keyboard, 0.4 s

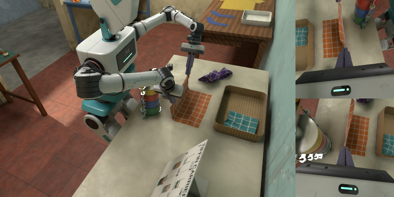R 84 717 781, 19 89 41, 91 0 -41, 2. L 196 717 1022, -21 87 -45, -91 0 42, 2. Base. Camera 855, -4 66 75, 100 6 0

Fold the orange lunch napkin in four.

R> d5 f3 s3 x2 L> d5 f3 s1 x2
